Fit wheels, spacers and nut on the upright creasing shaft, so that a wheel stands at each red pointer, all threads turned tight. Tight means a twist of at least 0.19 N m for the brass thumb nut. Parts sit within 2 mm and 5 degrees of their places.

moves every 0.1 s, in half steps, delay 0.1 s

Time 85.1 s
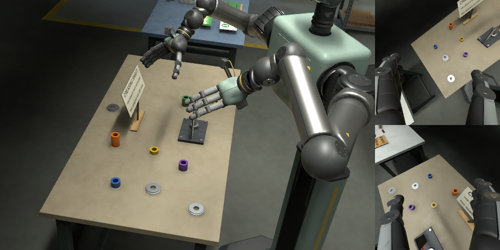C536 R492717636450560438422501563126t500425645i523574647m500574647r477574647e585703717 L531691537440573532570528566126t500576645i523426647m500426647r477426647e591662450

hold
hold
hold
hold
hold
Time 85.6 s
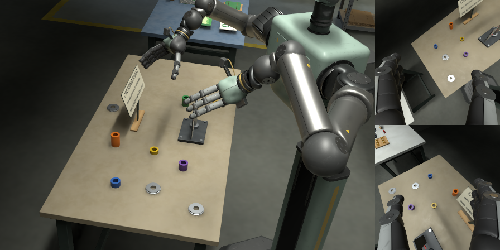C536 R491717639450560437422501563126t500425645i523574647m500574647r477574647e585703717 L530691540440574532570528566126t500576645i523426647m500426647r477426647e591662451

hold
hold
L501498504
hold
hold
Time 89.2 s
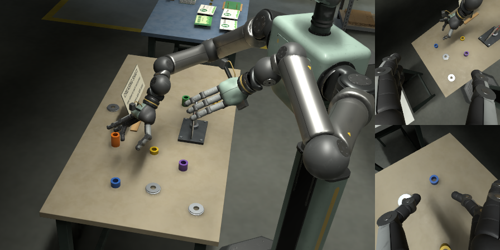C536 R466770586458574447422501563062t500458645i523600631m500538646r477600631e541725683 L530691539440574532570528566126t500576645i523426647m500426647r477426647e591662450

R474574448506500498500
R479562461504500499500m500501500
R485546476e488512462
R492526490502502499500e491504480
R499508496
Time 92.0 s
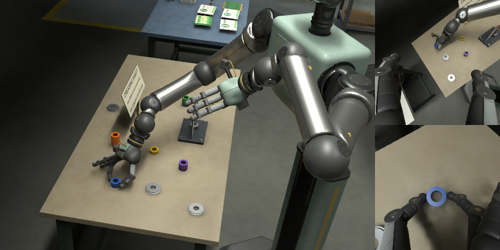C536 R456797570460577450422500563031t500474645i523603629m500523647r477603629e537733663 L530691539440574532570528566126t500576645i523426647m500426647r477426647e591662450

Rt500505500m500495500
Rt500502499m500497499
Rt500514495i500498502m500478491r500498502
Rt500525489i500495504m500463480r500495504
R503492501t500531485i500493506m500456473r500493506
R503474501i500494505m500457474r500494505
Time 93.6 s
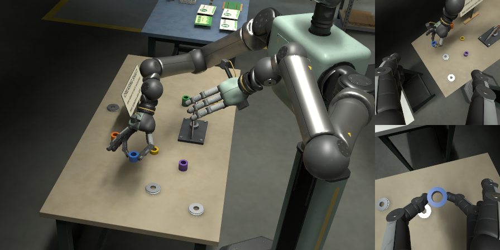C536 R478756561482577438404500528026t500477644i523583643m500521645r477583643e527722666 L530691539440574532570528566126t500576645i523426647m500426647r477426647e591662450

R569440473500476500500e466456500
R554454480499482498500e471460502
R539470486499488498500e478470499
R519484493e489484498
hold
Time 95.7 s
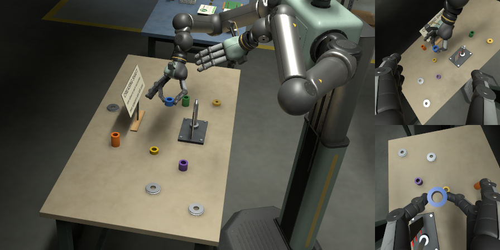C536 R504746641481577439404500530026t500477644i523582644m500521645r477582644e551713745 L541691617446574541580528554126t500576645i523426647m500426647r477426647e586662520

B466448477
B470453479
B473458482
B477464485
B482471488
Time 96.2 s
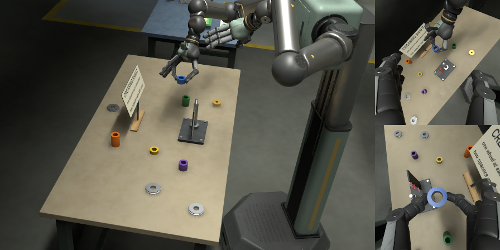C536 R515746679477576440407500537026t500477644i523582644m500521645r477582644e570713779 L550691653449574545583528547126t500576645i523426647m500426647r477426647e588662551

B487479491
B492488494
hold
hold
hold
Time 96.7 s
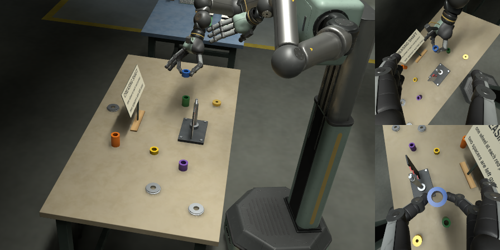C536 R518746688475577441408500538026t500477644i523582644m500521645r477582644e575713787 L552691660450574546584528546126t500576645i523426647m500426647r477426647e589662559

hold
hold
R508498504
R519502493500494500500
R530510478500488500500
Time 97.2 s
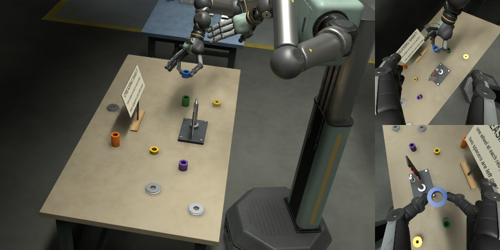C536 R519746687476577440407500537026t500477644i523582644m500521645r477582644e575713787 L552691661450574546584528546126t500576645i523426647m500426647r477426647e588662559

R546518464500478500500
R559522457500470500500e493498494
R551522466498474501500e493494498
R535520481498484501500e499502496
R520514491500492500500
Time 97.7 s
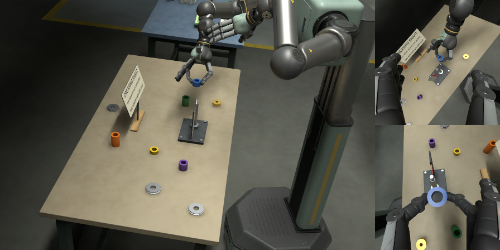C536 R531752678489576437401500517026t500477644i523582644m500521645r477582644e575715786 L552691660450574546584528546126t500576645i523426647m500426647r477426647e588662559

L503498501
hold
hold
R499506462501500502500
R495512427503500503500
R495512427
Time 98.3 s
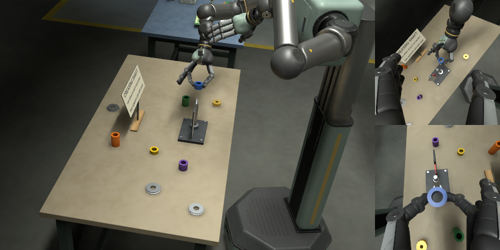C536 R531754672489577437401499516026t500477644i523582644m500521645r477582644e571717778 L552691660450574546584528546126t500576645i523426647m500426647r477426647e589662559

R496508448503502501500
R500512477
R503520497501500502500
R504532505
R503544503
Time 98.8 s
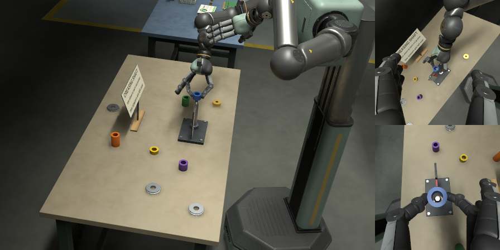C536 R530759663488578438401498516026t500477644i523582644m500521645r477582644e570719772 L552691660450574546584528546126t500576645i523426647m500426647r477426647e588662559

R501556502
R503564501498500501500
R503566501488500502500
R504566505478500504500
R505564507474500505500
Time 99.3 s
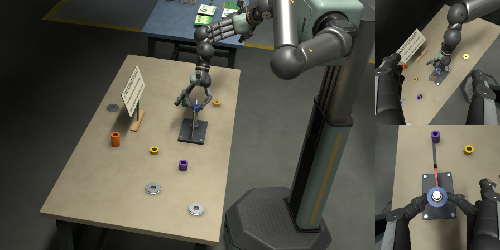C536 R530777663488572432401499516026t500477644i523582644m500521645r477582644e580728775 L552691660450574546584528546126t500576645i523426647m500426647r477426647e589662559

R504560505477500506500
R506554504486502503500e527518505
R505544502
R505532502
R505522502500500500500
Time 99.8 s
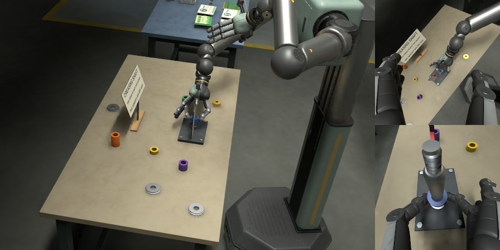C536 R530789663486564425401498517026t500477644i523582644m500521645r477582644e587732776 L552691660450574546584528546126t500576645i523426647m500426647r477426647e589662559

hold
hold
hold
hold
Li500498499r500498499
Li500491496r500491496
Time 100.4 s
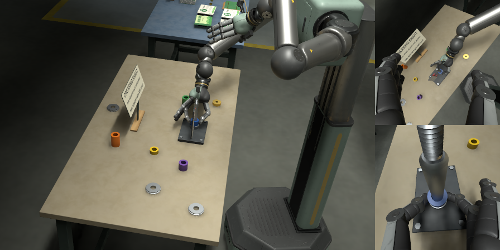C536 R530790663486564424401498517026t500477644i523582644m500521645r477582644e587733776 L552691660450574546584528546126t500576645i523426646m500426647r477426646e589662559

Li500483491r500483491
Li500481489r500481489
Li500481487r500481487
Li500486490r500486490
Li500492494r500492494
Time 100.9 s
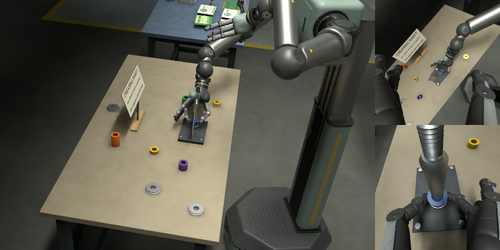C536 R530790663486564424401498517026t500477644i523582644m500521645r477582644e587733776 L552691660450574546584528546126t500576645i523401632m500426647r477401632e589662559

hold
hold
Rt500515495m500475490 L491506486500496496500t500496500m500504500e516500486
R503502503t500501500m500499500 L478514468504490492500t500493500m500507500e538500469
Rt500499500m500500501 L465526445506484487500t500490500m500509500e558500455
R504498505m500500499 L459534428508480480500t500490500m500510500e569494451
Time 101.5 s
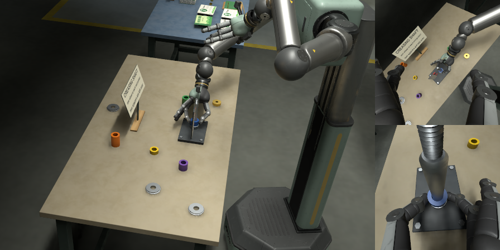C536 R530790663486564424401498517029t500476644i523582644m500523646r477582644e587733776 L548693655451575545583524551121t500570645i523398629m500432647r477398629e596661553

R506486517t500499499m500499499 L455540418509474478500t500491500m500510500e567488461
R509470535501498502500t500499500m500499499 L456544416510470475500t500492500m500511500e550504473
R509450559507492514500t500495500i500501499m500503500r500501499 L459548417509466473500t500494500m500511500e532518482
R506436579517484528500t500491501i500510493m500509501r500510493 L463552418507464474500t500494500m500511500
R498430588528474541500t500488501i500515490m500512501r500515490 L467552416507462474500t500494499m500511500
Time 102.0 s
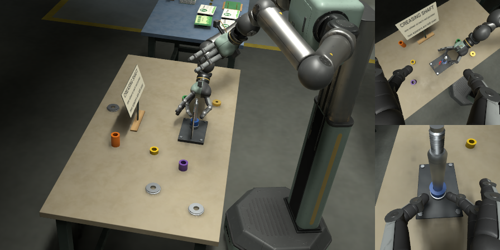C536 R531783673484566427401490513034t500473644i523583643m500525646r477583643e589726788 L536706632458582539569500573092t500558646i523398629m500448647r477398629e609663545

R493434592535464549500t500486501i500513491m500513500r500513491 L469552416507460472500t500493499m500504500
R487436592543456554500t500490501i500510493m500509500r500510493 L473556414507456472500t500492499m500504500e506504500
R483438592549452557500t500494500i500507494r500507494 L475558415507454472500t500491500m500504500e504500499
R482440590552450555500i500505496r500505496 L479558414505454473500t500491500e498506501
R481444588556448554500 L484562416503454473500t500495500i500501501m500512499r500501501e494502502
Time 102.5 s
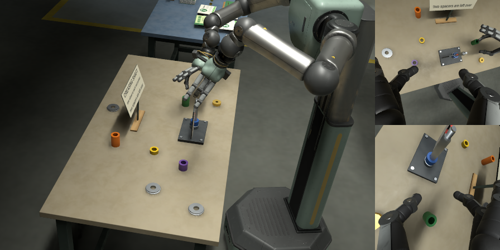C536 R528766698471579447422448466062t500459645i523600631m500539647r477600631e586707803 L527721608468589531532480593073t500548645i523398629m500457647r477398629e611666544

R479446587560446548500m500501500 L487562418501452474500t500503500i500500499m500501500r500500499e491496503
R475446588563444545500 L489562417502450476500t500501500m500499500
R475448588566444540500 L491564418500450477500t500497500i500499499r500499499
R476448590568444535500 L496570419500450477500e482508509
R474446591569446530500e486432514 L499570422498450477500t500491499i500498498m500514498r500498498e482504509
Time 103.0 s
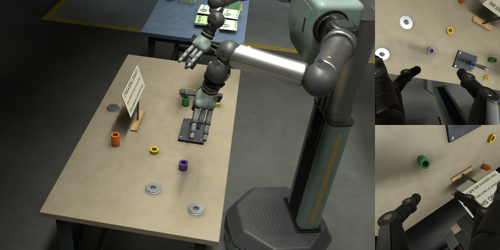C536 R521752723453585477478463410063t500458645i523602630m500540647r477602630e584693808 L524740585478595521482475595068t500546645i523400632m500460647r477400632e609667545

R472446593567448526500e492418520 L503570420497450480500t500482497i500502501m500529493r500502501e476510511
R471446594561454520500e505424519 L506572423496452482500t500499500i500497497m500497500r500497497
R475452588554462514500e511442519 L509574426494452483500t500505501i500497498r500497498
R479462570542472510500 L512574428492454484500t500508501i500494495m500482503r500494495
R486474548525484506500 L514576429493456486500
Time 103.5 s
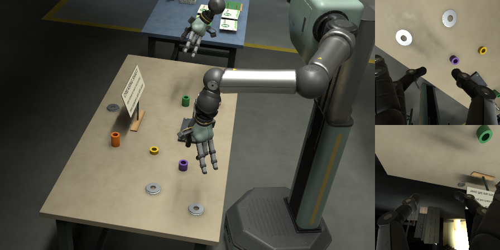C536 R513739748440580502522518404063t500458645i523602630m500540647r477602630e586676813 L525760564490599511438485577058t500540645i523400632m500464646r477401632e604672548

R493486526513492501500 L518580432493458488500
L521582437492462490500
L524584442492466490500
L523582451493468492500
L516568469494476496500
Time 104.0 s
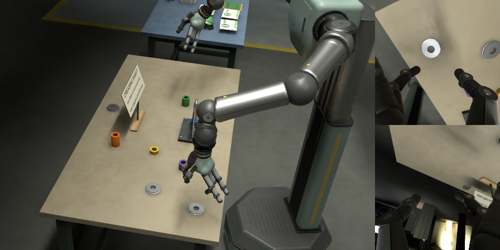C536 R511736752439579505527527408063t500458645i523602630m500540647r477602630e587675814 L530783546499600503413498550065t500542645i523398629m500459647r477398629e598682553

L510546486495486498500
L505522496
hold
hold
hold
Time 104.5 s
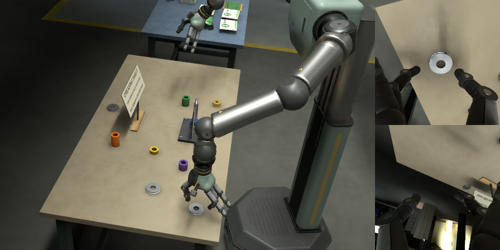C536 R512736752439579505527527408063t500458645i523602630m500540647r477602630e587675814 L531792543501600500409501541065t500542645i523398629m500459647r477398629e596686555

R503498501
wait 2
L503496501
hold
L504496500500498500500
hold
